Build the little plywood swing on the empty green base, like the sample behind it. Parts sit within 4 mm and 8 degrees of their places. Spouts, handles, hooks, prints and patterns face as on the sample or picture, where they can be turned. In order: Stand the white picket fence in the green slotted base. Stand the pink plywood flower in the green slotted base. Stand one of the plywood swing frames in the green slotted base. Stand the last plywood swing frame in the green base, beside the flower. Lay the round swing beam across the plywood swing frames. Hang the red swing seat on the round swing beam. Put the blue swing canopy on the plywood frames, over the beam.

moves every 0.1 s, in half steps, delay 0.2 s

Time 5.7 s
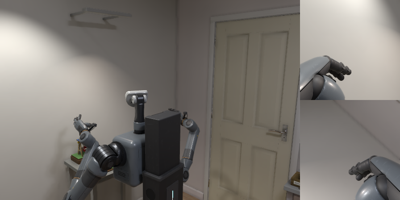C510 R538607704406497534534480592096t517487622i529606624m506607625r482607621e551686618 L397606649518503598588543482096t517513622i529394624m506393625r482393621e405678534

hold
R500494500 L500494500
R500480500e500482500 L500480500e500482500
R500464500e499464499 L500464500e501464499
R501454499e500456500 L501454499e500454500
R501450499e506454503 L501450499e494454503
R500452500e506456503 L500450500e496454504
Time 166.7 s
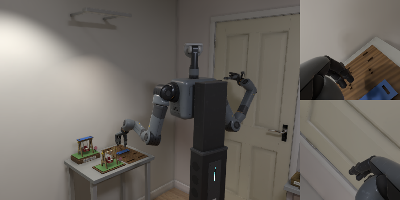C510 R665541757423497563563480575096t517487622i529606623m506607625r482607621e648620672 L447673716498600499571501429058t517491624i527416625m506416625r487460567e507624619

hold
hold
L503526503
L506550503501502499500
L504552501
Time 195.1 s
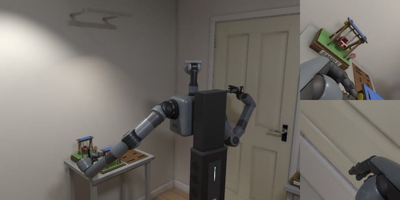C510 R665568757423497563563480575096t517487622i529606623m506607625r482607621e649647672 L419664647570510570570474434000t515458621i524451622m506456569r487460562e477612577

Lt502500502m500500505
Lt500498501
Lt501490496i499510496m500500499r500500499
Lt503480491i498521491m500500497r500500497
Lt504475487i498526487
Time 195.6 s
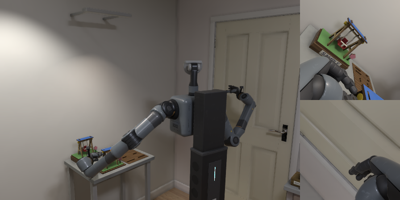C510 R665568757423497563563480575096t517487622i529606623m506607625r482607621e649647672 L419664647570510570570474434000t516458623i524444624m506456575r487460566e477612577

Lt503484493i499516493m500500497r500500497
L494500492499500501500t501504502i500496502m500500502r500500503
L484502479499500504500i500498503m500500503
L493504470494498514500
L514504469490496524500t501502500i500501500
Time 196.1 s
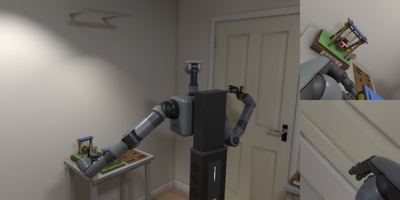C510 R665568757423497563563480575096t517487622i529606623m506607625r482607621e649647672 L417664645570511570570474434000t515458623i524446625m506456574r487460566e476612578

L534502471489496531500t502488496i499512495m500500499r500500499
L542502474486494534500t503478491i498521489m500500497r500500497
L542504480486494534500t505472487i498526485
L539502483489494534500t504482492i499518491m500500497r500500497
L537504485489496534500t504493497i499508496m500500497r500500497
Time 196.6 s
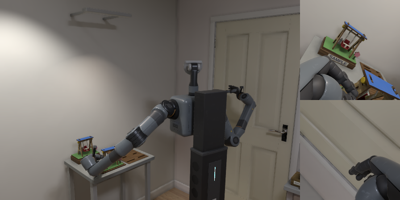C510 R665568757423497563563480575096t517487622i529606623m506607625r482607621e649647672 L424666638561535571578486439000t514455622i524450624m506456573r487460565e484606567

L537504488488496533500t503504501i500494502m500500497r500500497
L534504491488494533500t503505502i501494503m500500497r500500497
L532502493489494534500t503504501m500500497r500500497
L531502494489494534500i500496502m500500497r500499499
L528504497486494534500t502503501m500500499
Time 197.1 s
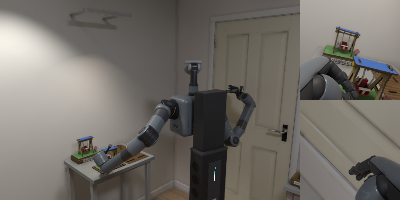C510 R665568757423497563563480575096t517487622i529606624m506607625r482607621e649647672 L434668634540562567582508444000t512452621i523453623m506455569r487460560e503600555

L528506500488496533500t502503501r500499501
L527506501489496534500t502503501i500495502m500501501r500500501
L525506503488494533500
L524506504486494534500t502504501
L523506505488496533500m500500501
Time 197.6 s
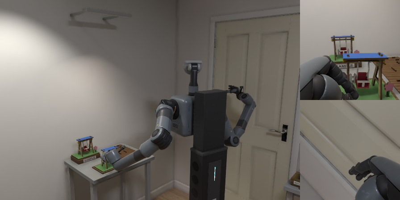C510 R665568757423497563563480575096t517487622i529606623m506607625r482607621e649647672 L440670634514579559579527446000t512453620i523453623m506456568r487459560e521603552

L520506508489496534500t501504501i500495502
L517508511489494534500t501504500
L517508514488494533500
L514508517488496533500t501502500
L511508517486496534500t501495499i499504498r500500501
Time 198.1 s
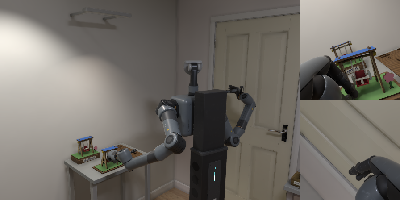C510 R665568757423497563563480575096t517487622i529606623m506607625r482607621e649647672 L445672636484586549571545445000t512457620i524449625m506456569r487459561e539612557

L509508517488494533500t502485494i499515492e567554560
L509508517490496527500t503477489i498523486m500500498r500499499e561548563
L507506510493498518500t504483492i499516490m500500497r500500497e540530545
L503502503t503496498i500502499m500500497r500500497
L500500500t502505503i501489506m500500497r500499497
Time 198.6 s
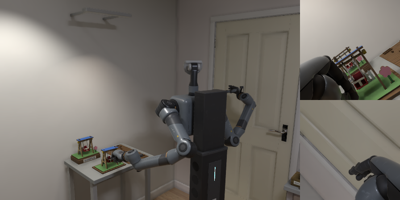C510 R665568757423497563563480575096t517487622i529606623m506607625r482607621e649647672 L446674640459582539559557442000t511447616i523463617m506455568r487458560e554624571

Lt501510504i501485507m500500497r500499497
Lt500507503i501492504m500500498r500499499
Lt503511504i501485506m500501500
Lt525495497i504461506m500504516r500503507
Lt543480485i507428493m500481550r501499536
